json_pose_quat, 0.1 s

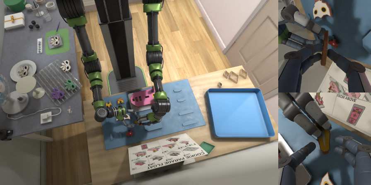R 658 -25 112, 48 64 -60, 73 -67 -13, 36, tips 0 -27 146, 12 26 147, -12 25 146. L 683 9 125, -1 -78 -62, 38 57 -73, 6, tips 0 12 146, 12 -11 147, -12 -12 147. Base. Camera 904 -37 1172, -38 8 -92, 23 97 -1
{"right": {"position": [0.658, -0.025, 0.112], "rotation": [0.231, -0.830, -0.336, -0.380], "gripper": 0.036, "thumb": [0.000, -0.027, 0.146], "index": [0.012, 0.026, 0.147], "middle": [-0.012, 0.025, 0.146]}, "left": {"position": [0.683, 0.009, 0.125], "rotation": [0.080, 0.176, 0.883, -0.429], "gripper": 0.006, "thumb": [0.000, 0.012, 0.146], "index": [0.012, -0.011, 0.147], "middle": [-0.012, -0.012, 0.147]}, "base": [0.000, 0.000, 0.000]}

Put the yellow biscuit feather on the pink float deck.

{"right": {"position": [0.649, -0.037, 0.124], "gripper": 0.037, "thumb": [0.000, -0.028, 0.146], "index": [0.012, 0.027, 0.147], "middle": [-0.012, 0.026, 0.146]}, "left": {"gripper": 0.000, "thumb": [0.000, 0.006, 0.144], "index": [0.012, -0.006, 0.146], "middle": [-0.012, -0.007, 0.146]}}
